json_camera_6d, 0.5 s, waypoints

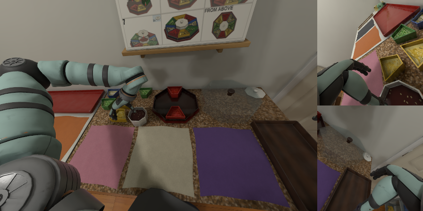R 427 71 266, 11 66 74, 42 -71 57, 81, tips 13 -10 103, 18 89 104, 3 89 105. L -159 40 498, 11 66 74, 95 -29 12, 76, tips 13 5 104, 18 -84 106, 3 -84 105. Base. Head 26 36. Camera 1265, -11 -66 -74
{"right": {"position": [0.427, 0.071, 0.266], "rotation": [-0.900, -0.253, 0.354, 0.422, -0.705, 0.570], "gripper": 0.081, "thumb": [0.013, -0.010, 0.103], "index": [0.018, 0.089, 0.104], "middle": [0.003, 0.089, 0.105]}, "left": {"position": [-0.159, 0.040, 0.498], "rotation": [-0.295, -0.692, 0.659, 0.949, -0.293, 0.117], "gripper": 0.076, "thumb": [0.013, 0.005, 0.104], "index": [0.018, -0.084, 0.106], "middle": [0.003, -0.084, 0.105]}, "base": [0.000, 0.000, 0.000], "head": [0.451, 0.621]}

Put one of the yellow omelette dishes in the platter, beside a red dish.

{"right": {"position": [0.427, 0.070, 0.266], "rotation": [-0.900, -0.253, 0.354, 0.422, -0.706, 0.569], "gripper": 0.081, "thumb": [0.013, -0.010, 0.103], "index": [0.018, 0.089, 0.104], "middle": [0.003, 0.089, 0.105]}, "left": {"position": [-0.204, 0.044, 0.506], "rotation": [-0.735, -0.448, 0.508, 0.669, -0.600, 0.439], "gripper": 0.076, "thumb": [0.013, 0.004, 0.104], "index": [0.018, -0.084, 0.106], "middle": [0.003, -0.084, 0.105]}, "base": [0.000, 0.000, 0.000], "head": [0.450, 0.621]}
